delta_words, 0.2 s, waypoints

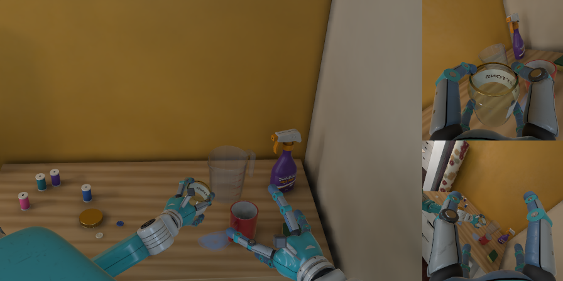R 123 707 710, -49 7 87, 87 14 48, 126, tips 0 -73 123, 72 0 123, 0 72 123, -72 0 123. L -8 1020 1121, 42 20 88, 86 -39 -33, 93, tips 0 49 123, 44 0 123, 0 -57 124, -61 0 124. Camera 1178, 2 60 80, 100 -3 0

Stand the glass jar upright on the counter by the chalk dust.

R right 0 L left 11 down 25 away 1 tipnear 7 ccw 1 tipright 12 close 15t500487499i473494494m500531498r532493500
